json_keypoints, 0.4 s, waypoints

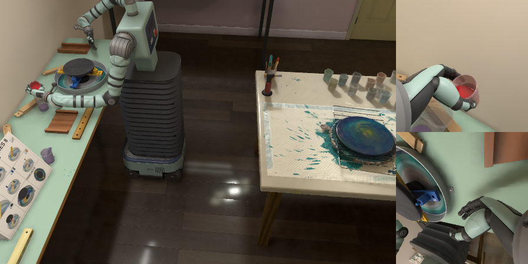R 402 -246 109, -57 82 4, -4 1 -100, 37, tips 12 14 105, 18 64 105, 3 64 105. L 572 284 153, 51 -86 -8, -86 -49 -16, 48, tips 13 -9 105, 17 -70 105, 3 -70 105. Base. Camera -501 1793 1376, 6 -70 -71, -100 -9 0
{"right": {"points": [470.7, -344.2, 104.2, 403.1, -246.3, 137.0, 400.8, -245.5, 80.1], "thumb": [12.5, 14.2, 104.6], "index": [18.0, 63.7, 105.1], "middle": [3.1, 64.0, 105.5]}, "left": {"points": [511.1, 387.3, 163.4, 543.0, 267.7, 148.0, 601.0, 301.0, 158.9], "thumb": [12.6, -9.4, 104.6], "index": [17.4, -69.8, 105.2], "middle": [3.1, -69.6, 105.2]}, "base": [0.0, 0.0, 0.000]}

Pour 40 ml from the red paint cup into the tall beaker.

{"right": {"points": [470.3, -343.9, 104.7, 402.6, -245.9, 137.0, 400.3, -245.4, 79.7], "thumb": [12.4, 13.8, 104.5], "index": [18.0, 64.0, 104.9], "middle": [3.0, 64.1, 105.5]}, "left": {"points": [509.0, 389.9, 145.4, 547.5, 273.5, 154.4, 591.8, 301.0, 164.5], "thumb": [14.8, -31.6, 101.2], "index": [16.9, -55.6, 103.4], "middle": [3.7, -62.4, 103.3]}, "base": [0.2, 0.6, 0.000]}
